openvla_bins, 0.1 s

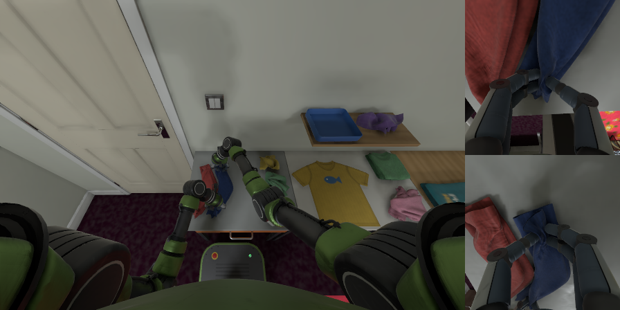R -73 87 958, -1 57 82, 98 -15 11, 9, tips 0 -14 144, 12 13 145, -12 13 146. L -89 278 824, 0 57 82, 99 14 -10, 8, tips 0 14 143, 12 -11 146, -12 -12 145. Base. Head 0 55. Camera 1657, 0 -57 -82

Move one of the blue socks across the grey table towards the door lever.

128 128 128 128 128 128 111 128 127 128 128 129 128 128 129 128 128 128 128 128 128 128 110 128 128 128 128 127 128 128 128 128 128 128 128 128 128
